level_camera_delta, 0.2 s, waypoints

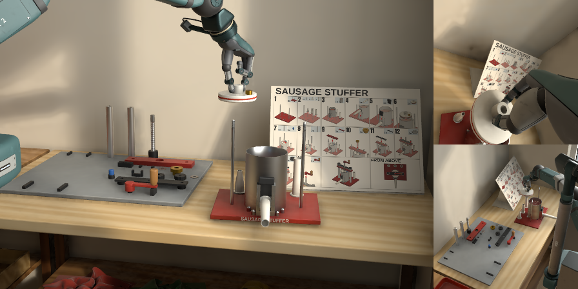R 54 236 1485, 0 100 0, 77 0 64, 11, tips 15 28 124, 16 63 125, 7 45 63. Base. Camera 1391, 0 25 97, 100 -1 0

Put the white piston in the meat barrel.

R545520470500508500489t503526491i504475490m500500500
